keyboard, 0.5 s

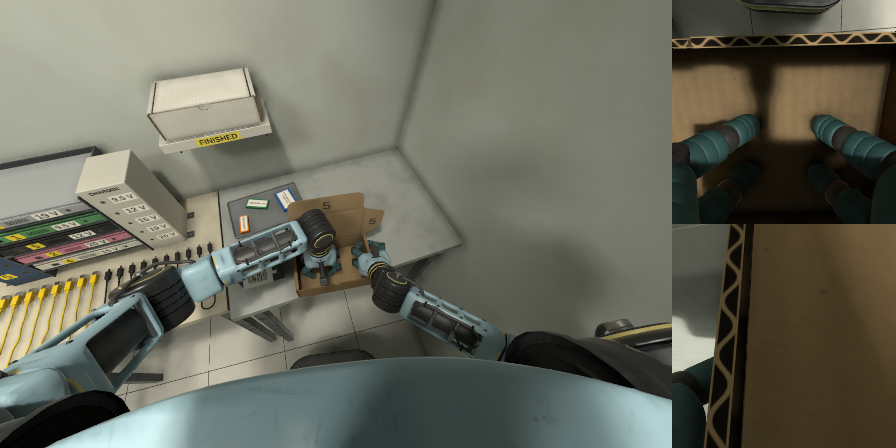R 87 645 323, -13 63 77, -99 -1 -17, 7, tips 19 -14 130, 19 10 129, -19 10 129, -19 -13 130. L -42 663 270, 0 100 0, -99 0 -16, 32, tips 19 25 131, 19 -23 131, -19 -25 131, -19 25 131. Base. Head -7 57. Camera 1480, 0 84 54, 100 0 0

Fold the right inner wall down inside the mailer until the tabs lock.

R> z24 thumb 0 -9 1 index 0 14 2 middle 0 14 1 ring 0 -11 1 L> x2 index 0 -2 1 middle 0 0 1
